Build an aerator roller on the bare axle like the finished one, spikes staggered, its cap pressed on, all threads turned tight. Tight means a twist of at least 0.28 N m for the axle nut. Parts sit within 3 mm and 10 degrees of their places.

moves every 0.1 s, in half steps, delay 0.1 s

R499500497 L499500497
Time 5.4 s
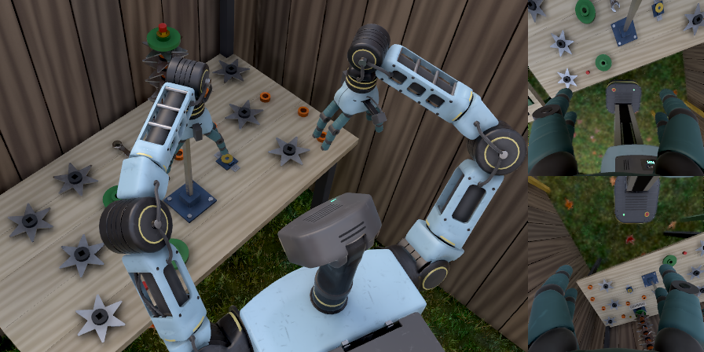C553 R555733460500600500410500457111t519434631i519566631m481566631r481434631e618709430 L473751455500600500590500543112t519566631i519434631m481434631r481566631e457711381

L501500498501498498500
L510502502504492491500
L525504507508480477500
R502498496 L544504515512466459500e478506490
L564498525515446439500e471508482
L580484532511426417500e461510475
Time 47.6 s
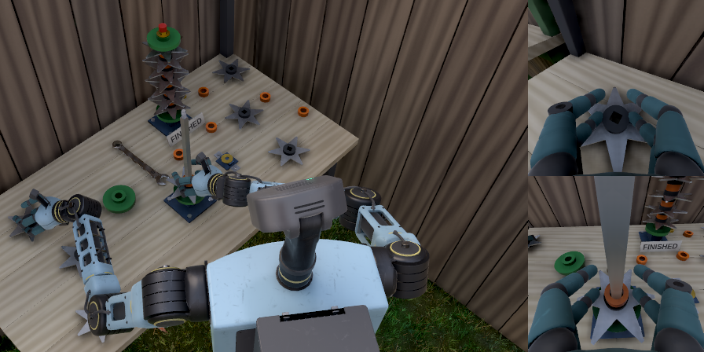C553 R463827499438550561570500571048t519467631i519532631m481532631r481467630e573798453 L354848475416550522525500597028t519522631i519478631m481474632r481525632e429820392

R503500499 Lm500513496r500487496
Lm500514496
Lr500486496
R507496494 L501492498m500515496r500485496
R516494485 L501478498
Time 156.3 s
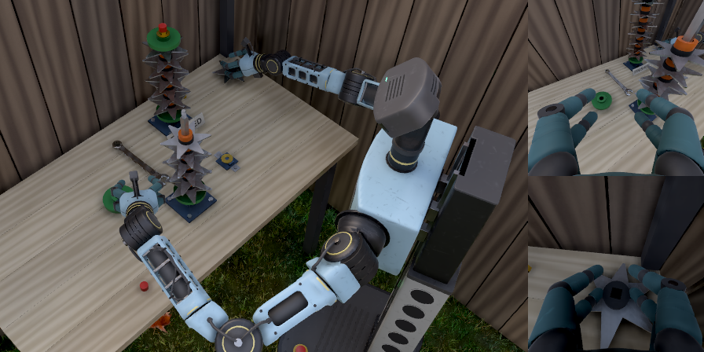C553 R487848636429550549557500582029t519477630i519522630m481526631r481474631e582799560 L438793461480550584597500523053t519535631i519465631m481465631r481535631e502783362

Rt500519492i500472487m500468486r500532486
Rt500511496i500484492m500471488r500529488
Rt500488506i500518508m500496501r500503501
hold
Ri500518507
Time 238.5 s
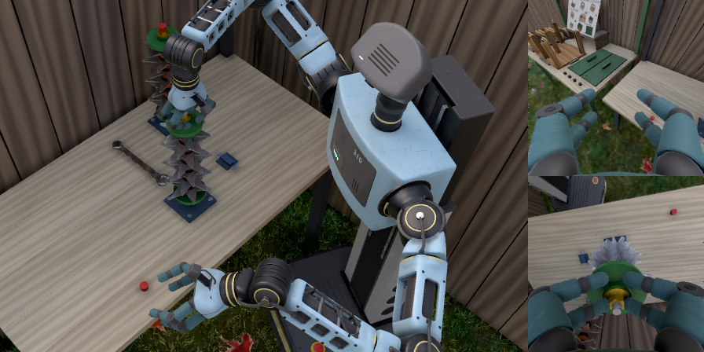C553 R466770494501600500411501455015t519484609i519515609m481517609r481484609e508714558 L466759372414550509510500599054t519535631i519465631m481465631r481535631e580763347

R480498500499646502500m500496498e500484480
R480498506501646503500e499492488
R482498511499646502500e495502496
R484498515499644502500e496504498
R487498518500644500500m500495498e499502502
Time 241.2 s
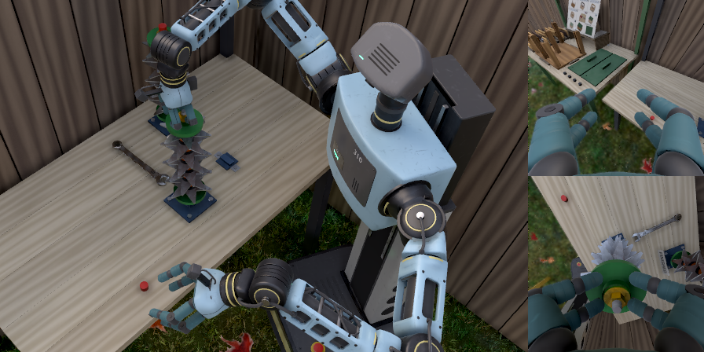C553 R460770496500600501449499586028t519478609i519522609m481522609r481478609e507714556 L466759372414550509510500599054t519535631i519465631m481465631r481535631e580763347

R522498490497356501500e487524509
R524498496500354500500e490526513
R524498500500354500500e492526514
R524500505500354500500e493524515
R523500506500356500500e494524517
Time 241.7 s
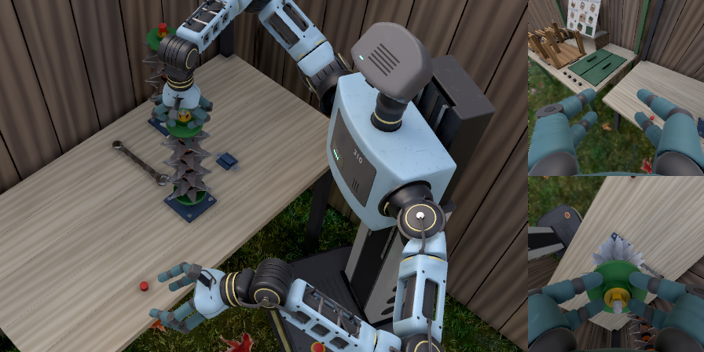C553 R464770494500600500400500499028t519478609i519522609m481522609r481478609e505718559 L466759372414550509510500599054t519535631i519465631m481465631r481535631e580763347

R521500512500356500500
R519500515500354500500
R515500520501354498500
R512498523501354498500
R509498519501380498500t500505500i500495500m500495500r500505500
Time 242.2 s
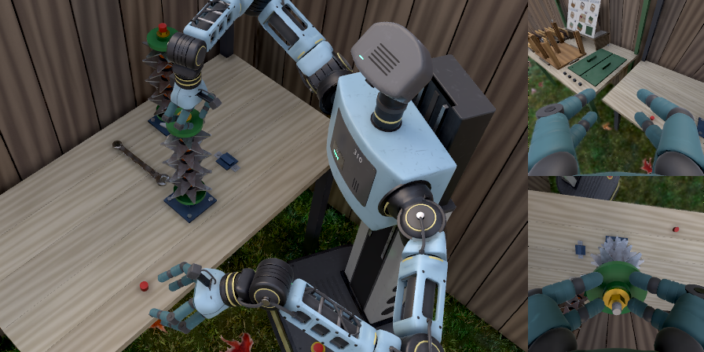C553 R468770496500600500450500413028t519478609i519522609m481522609r481478609e505723563 L466759372414550509510500599054t519535631i519465631m481465631r481535631e580763347

R505498513500424500500e498516508
R504500506t500505500i500495500
Rt500501499i500498499r500501499
Rt500505497i500493496m500493497r500506497
Rt500502499i500497499m500498499r500502499
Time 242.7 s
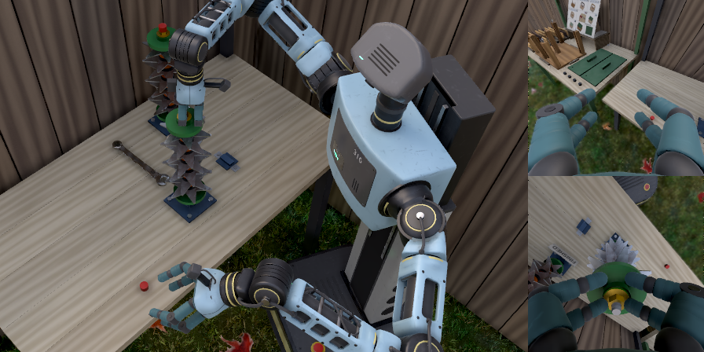C553 R469770499500600500502500400018t519483609i519517609m481517609r481482608e505726565 L466759372414550509510500599054t519535631i519465631m481465631r481535631e580763347

R502498496500526500500t500504498i500494497m500494497r500506497
R500498491500570500500t500499502i500501502m500500501r500501502
R497498483500612500500i500502502
R493500481500636500500r500500502e495478478
R488500483500644500500e495480478
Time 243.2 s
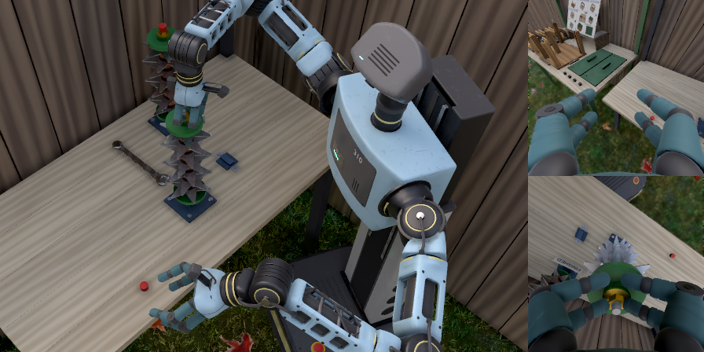C553 R468770497500600500471500404012t519486609i519514608m481516609r481484609e505724564 L466759372414550509510500599054t519535631i519465631m481465631r481535631e580763347

R484500486500646500500e495480478
R483500490500648500500r500501500e499478478
R481500494499648502500m500498500e501478478
R480500500499648502500m500498499e504480482
R478500505499648502500e505480485
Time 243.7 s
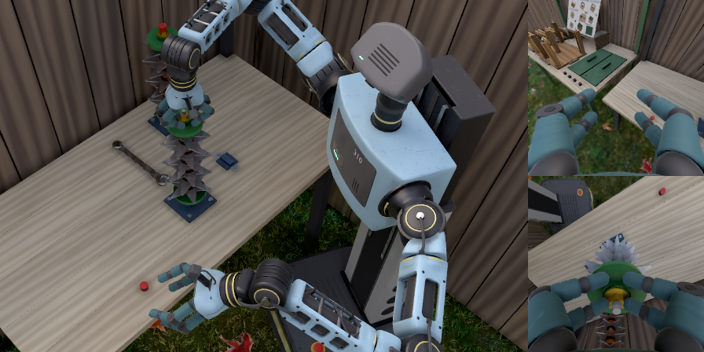C553 R465770494501600501403501476014t519485609i519515609m481517610r481484610e505719559 L466759372414550509510500599054t519535631i519465631m481465631r481535631e580763347

R480500511499648502500m500497499r500501499e506480487
R483498514499650502500e509480491
R487498514499624502500t500493500i500507500m500504499r500494499
R493498510499578502500m500505498r500493499
R499498506500536500500m500505498r500493499
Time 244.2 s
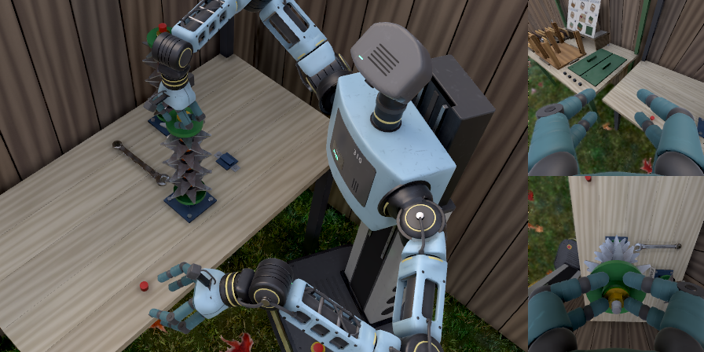C553 R460770495500600500434500575020t519482609i519518609m481519610r481482609e507715557 L466759372414550509510500599054t519535631i519465631m481465631r481535631e580763347

R501500503500512500500r500497500
R502500501m500501500
Rr500501500
hold
hold
R502484501
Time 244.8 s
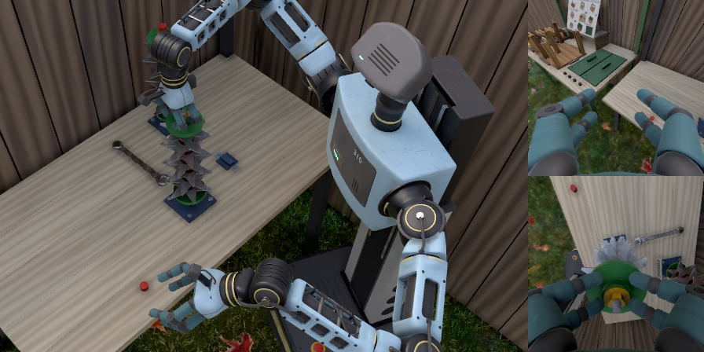C553 R460770496500600500442500581028t519478609i519522609m481522609r481478609e507715557 L466759372414550509510500599054t519535631i519465631m481465631r481535631e580763347

R501468503
R501442507499502502500
R500426520498502505500
R494424548492506512500
R488432580487510518500
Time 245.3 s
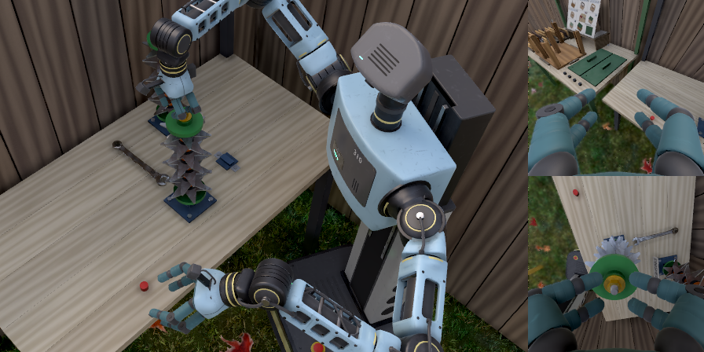C553 R460761497498600499443500582028t519478609i519522609m481522609r481478609e508713557 L466759372414550509510500599054t519535631i519465631m481465631r481535631e580763347

R484454612484518526500
R484478627481522531500
R489512629483528532500e549606608
R496542619486532531500e542640601
R506574602490536526500
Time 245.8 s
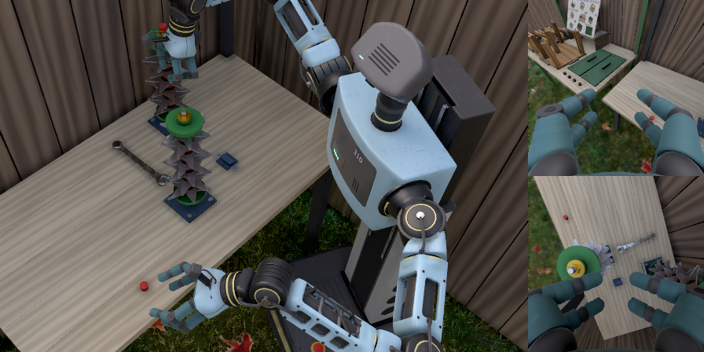C553 R456755520479597488455501589028t519478609i519522609m481522609r481478609e518723575 L466759372414550509510500599054t519535631i519465631m481465631r481535631e580763347

R514596581494538523500
R522612563495540520500
R526622549496540518500
R528626544497540516500
R529628542500542515500e566658482
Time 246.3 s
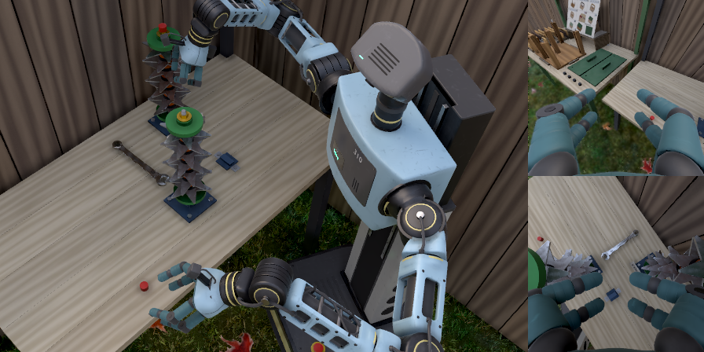C553 R459778537460591492482501598028t519478609i519522609m481522609r481478609e527769586 L466759372414550509510500599054t519535631i519465631m481465631r481535631e580763347

R529628542500542513500e582630478
R527626541501544512500e591600480
R522616534501546507500
R511604525503548503500
R495582511502548496500
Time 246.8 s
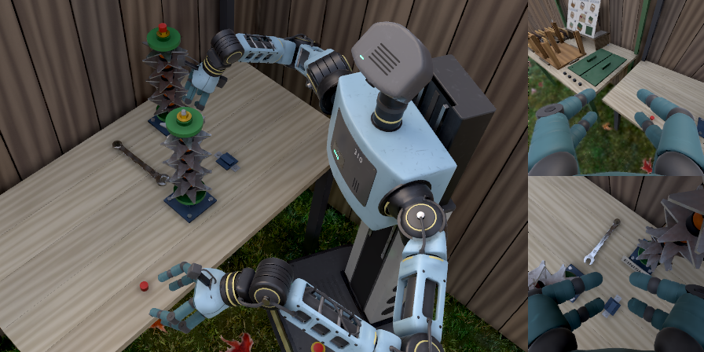C553 R462803544453588506514501599028t519478609i519522609m481522609r481478609e542790583 L466758372414550509510500599054t519535631i519465631m481465631r481535631e580763347

R482560496500548491500
R468536483496546485500
R459518475493544481500
R449510472490542478500
R438514472487542476500
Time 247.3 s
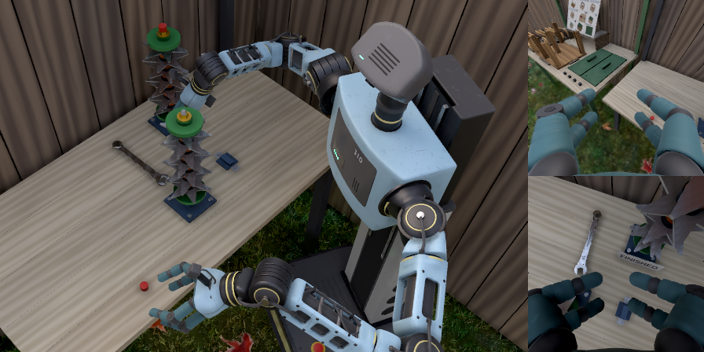C553 R457812542464592517542500591028t519478609i519522609m481522609r481478609e532786582 L466759372414550509510500599054t519535631i519465631m481465631r481535631e580763347

R426532470483538475500
R414554467481532474500
R409576467480522476500
R409590469481514478500
R410602475482508481500
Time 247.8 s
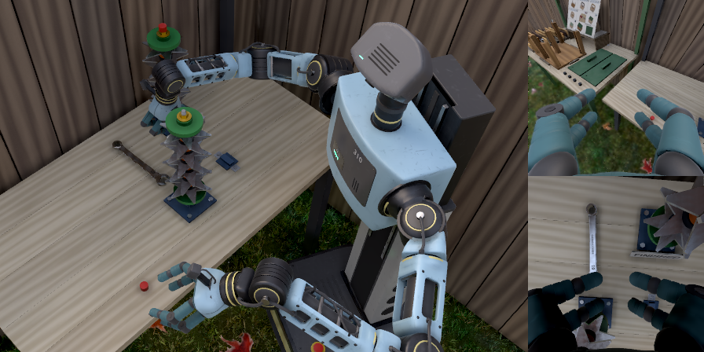C553 R441822536486598512563499578028t519478609i519522609m481522609r481478609e513787571 L466759372414550509510500599054t519535631i519465631m481465631r481535631e580763347

R415606479483504484500
R425608481484502486500
R439604485487500490500
R457586487492498494500
R477564492495498498500
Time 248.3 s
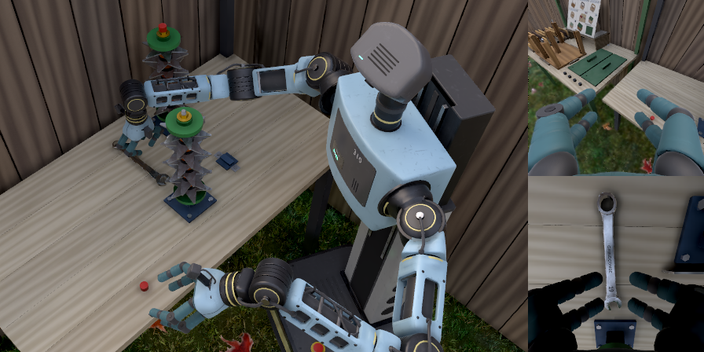C553 R424845533500600501566499575028t519478609i519522609m481522609r481478609e499790549 L466759372414550509510500599054t519535631i519465631m481465631r481535631e580763347

R489538495
R497518497
hold
hold
hold
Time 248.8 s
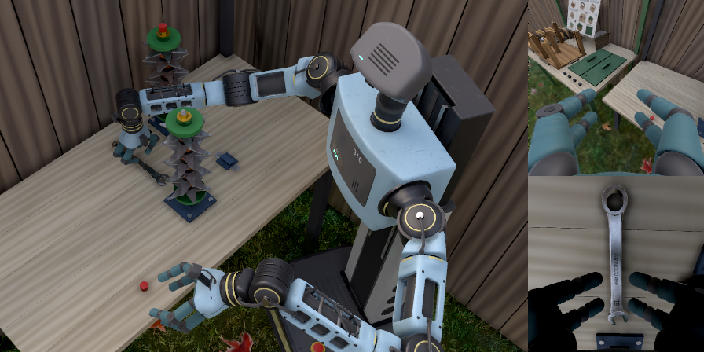C553 R422850532500600500565500576028t519478609i519522609m481522609r481478609e498790546 L466759372414550509510500599054t519535631i519465631m481465631r481535631e580763347

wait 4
R503498499
hold
hold
R504510500
R504524500
R504540500500498500500
R504546500
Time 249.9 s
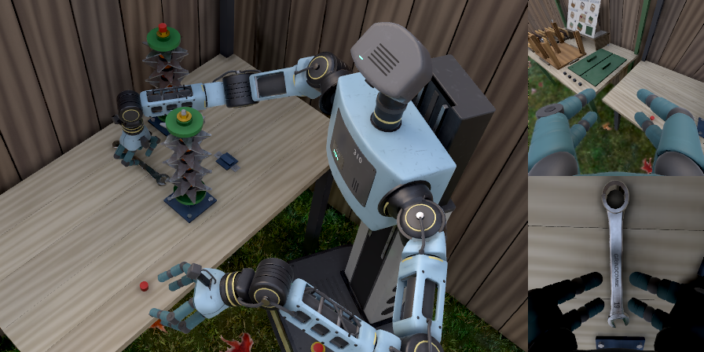C553 R423853532500600500565500576028t519478609i519522609m481522609r481478609e498790545 L466759372414550509510500599054t519535631i519465631m481465631r481535631e580763347

R504544500
R504536502
R504522502
hold
hold
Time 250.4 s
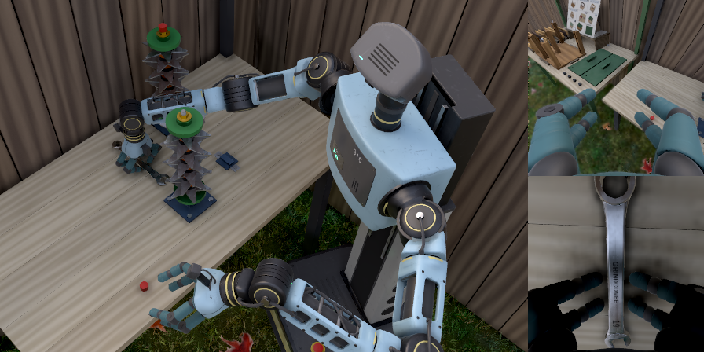C553 R423860532500600500565500576028t519478609i519522609m481522609r481478609e498792542 L466759372414550509510500599054t519535631i519465631m481465631r481535631e580763347

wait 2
R503500499t500511500i500489500m500489500r500511500
R503498499t500504498i500493497m500494497r500507497
Rt500509494i500487492m500487492r500513492
Rt500510492i500484488m500484488r500516488
Rt500509495i500487492m500487492r500513492
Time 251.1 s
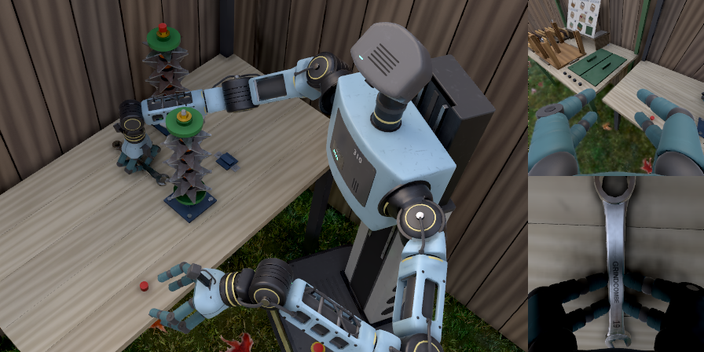C553 R423860532500600500565500576009t519486606i519512605m481513605r481487605e498792542 L466759372414550509510500599054t519535631i519465631m481465631r481535631e580763347

Ri500491496m500490495r500511494
Ri500490495m500489494
Ri500490493m500489492r500512492
Rt500507495i500489492m500488491
Rr500513491
R504498502 L502496501
R504488502e497482501 L502486501e497486501
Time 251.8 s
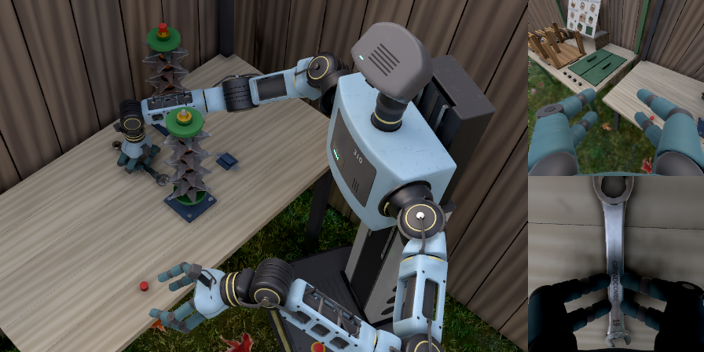C553 R423860531500600500565500576009t519487606i519512606m481513606r481487607e498792542 L466759372414550509510500599054t519535631i519465631m481465631r481535631e580763347

R502472501e498466499 L502468501e497470501
R502450501e496450498 L502450501e496456500
R502434501e497444501 L504436502e493446501
R504430502e499444502 L504434502e493446501
R502436501e498444499 L504440502e495446502
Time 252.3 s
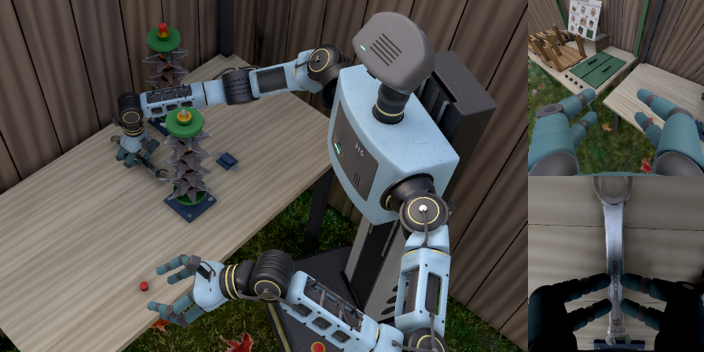C553 R423851532500600500565500576009t519487606i519512606m481513607r481487607e498783543 L466749372414550509510500599054t519535631i519465631m481465631r481535631e580754347

R502442501e497444497 L503444499e497448501
R503444499e497444497 L503448499e497448501
R503444499e497444497 L503446499e497448501
R504446500e497446497 L503448499e497448501
R504444502e498446495 L503446499e497448501
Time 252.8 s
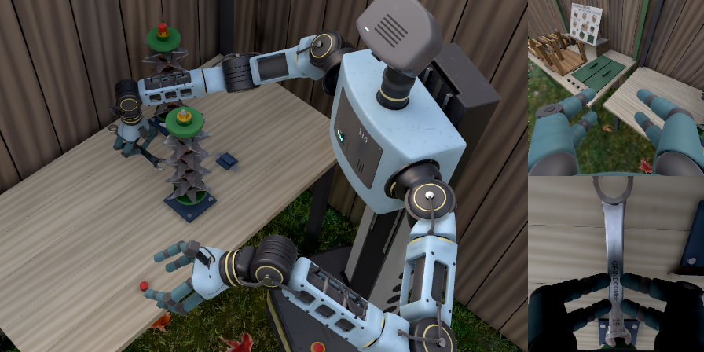C553 R423841532500600500565500576009t519487606i519512606m481513607r481487607e498774544 L466739372414550509510500599054t519535631i519465631m481465631r481535631e580746347

R504444502e498444495 L502446501e497446501
R503448499e497442492 L504450502e500446500
R503460499m500487489r500513489e496448489 L504462502e502454501
hold
hold
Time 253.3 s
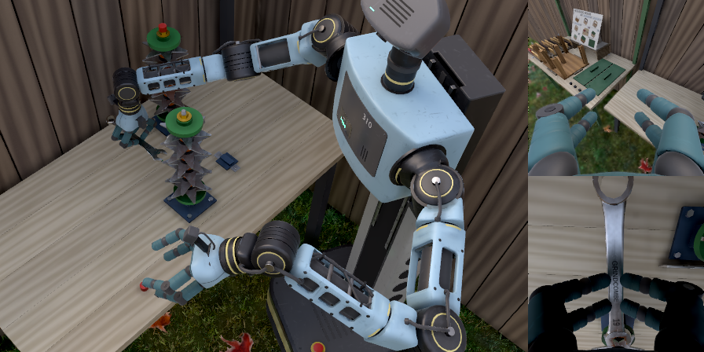C553 R423831532500600500565500576009t519487606i519512606m481513607r481487607e498763543 L466729372414550509510500599054t519535631i519465631m481465631r481535631e580735347

hold
hold
R499482497500496500500
R494464493500490500500
R487432485500480500500
R480404477500470500500
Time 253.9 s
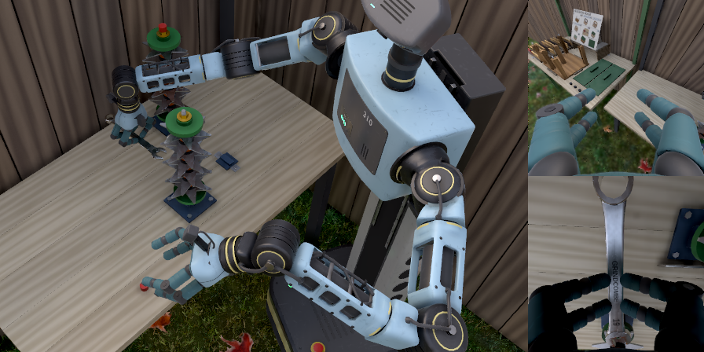C553 R422829531500600500563500578009t519487606i519512606m481513607r481487607e497761543 L466729372414550509510500599054t519535631i519465631m481465631r481535631e580733347

R475382473500462500500
R472370470500458500500
R471366467500456500500
R471364467500456500500
R471364467500456500500
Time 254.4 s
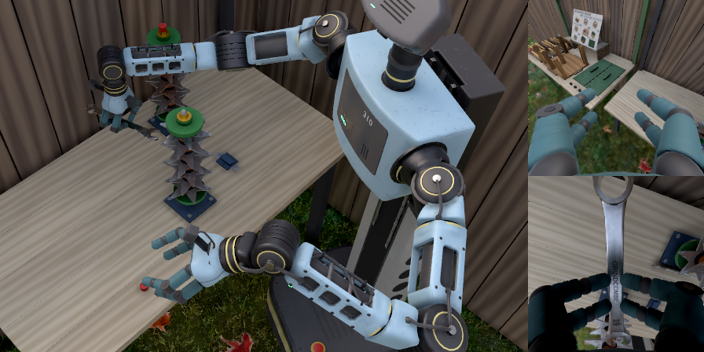C553 R416803525500600500538500592009t519487606i519512606m481513607r481487607e491750540 L466729372414550509510500599054t519535631i519465631m481465631r481535631e580733347

R472362465500456500500
R474362466500456500500
R476364465500456500500t500507496i500489493
R485368465500456500500
R494374464500458500500
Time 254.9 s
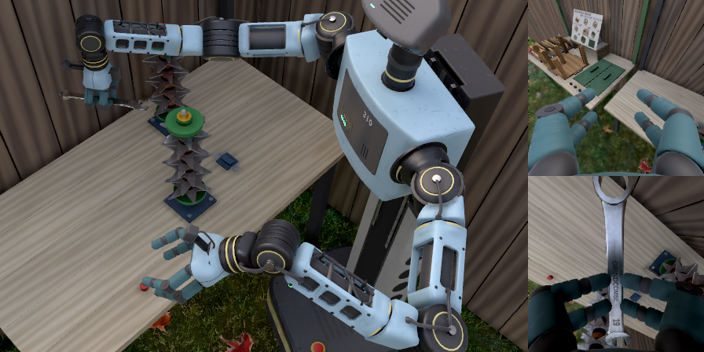C553 R409776518500600500507500600009t519487607i519512607m481513607r481487607e484730528 L466729372414550509510500599054t519535631i519465631m481465631r481535631e580733347

R510384463500460500500
R527396464502462501500
R541406464502464501500
R559414457499464502500e500518557 Le496500500
R580430444499462502500e504502579
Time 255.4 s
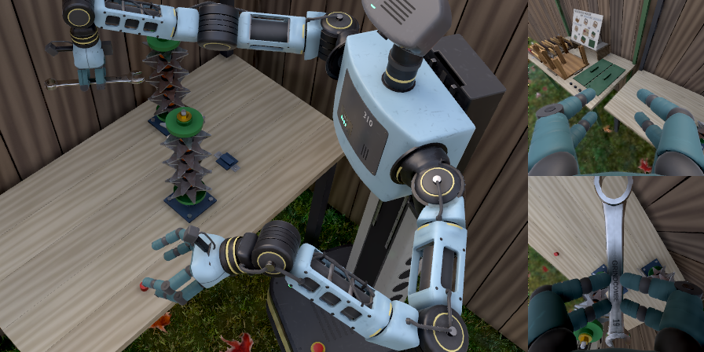C553 R411755511500600500482500598008t519487607i519512607m481513607r481487607e484721524 L466729372414550509510500599054t519535631i519465631m481465631r481535631e580733347

R597462421501456498500e507494576
R602498402501454494500e508490550
R589528387499454493500e502494514
R573548379499456493500e497498483
R558562377498458495500e494508464
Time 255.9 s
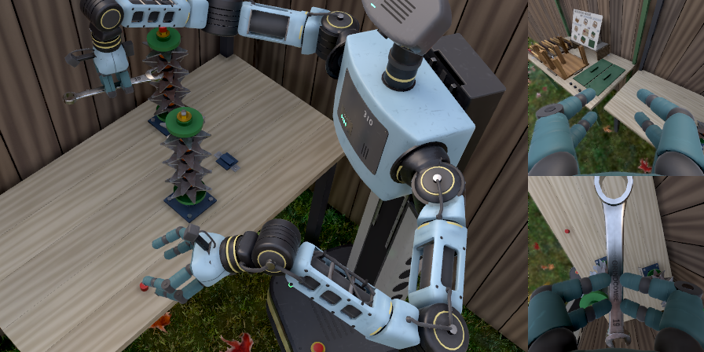C553 R428748492498600501451498587008t519487607i519512607m481513607r481487607e485720536 L466729372414550509510500599054t519535631i519465631m481465631r481535631e580733347

R551570378497460497500
R549570384499462497500
R550570395499464497500
R548562429498472499500
R545550470498478499500
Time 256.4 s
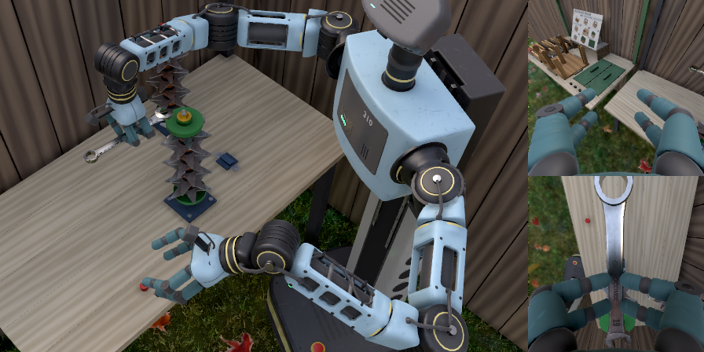C553 R437760470500600501430499572008t519487607i519512607m481513607r481487607e484724527 L466729372414550509510500599054t519535631i519465631m481465631r481535631e580733347

R537534506
R529522529
R520512529
hold
L502498501
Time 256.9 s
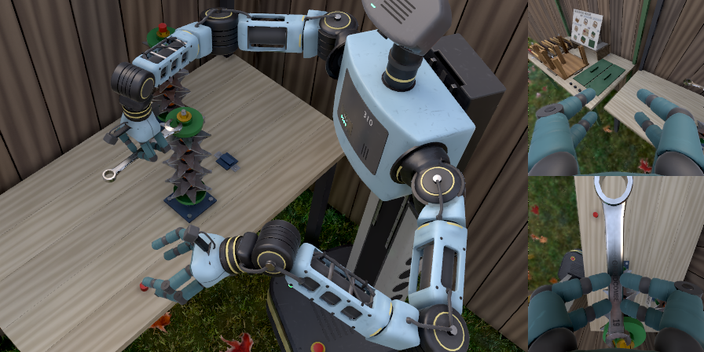C553 R444768469500600500424499565008t519487607i519512607m481513607r481487607e485729532 L466729372414550509510500599054t519535631i519465631m481465631r481535631e581733347

hold
hold
hold
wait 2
R503498503
hold
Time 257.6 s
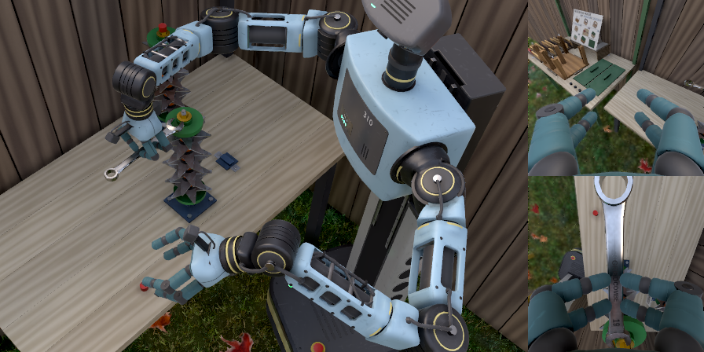C553 R444768469500600500424500565008t519487607i519512607m481513607r481487607e485729533 L466729372414550509510500599054t519535631i519465631m481465631r481535631e580733347

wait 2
R504500511
R508502517
R512504523500502500500
R513504526
R513502526
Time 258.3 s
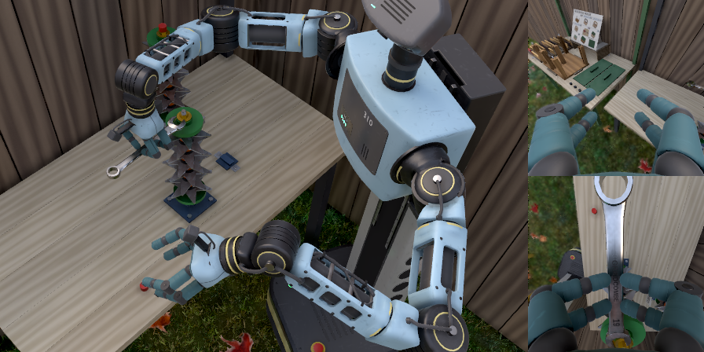C553 R445769472500600500424500565008t519487607i519512607m481513607r481487607e485730536 L466729372414550509510500599054t519535631i519465631m481465631r481535631e580733347

R511500525
R511498525
R512498523
R514498526
R513496524
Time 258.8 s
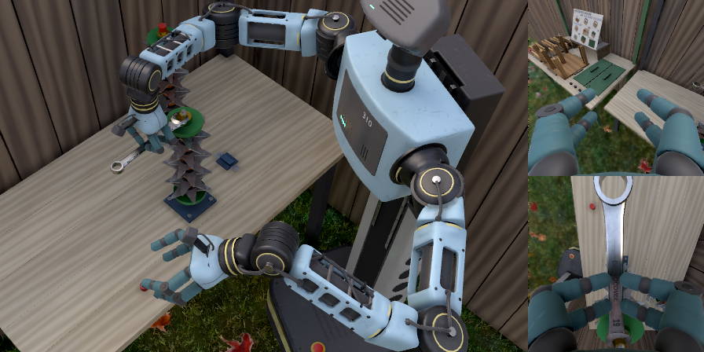C553 R446769476500600500424500565008t519487607i519512607m481513607r481487607e486731540 L466729372414550509510499599054t519535631i519465631m481465631r481535631e580733347

hold
R508498510
R505498504
hold
hold
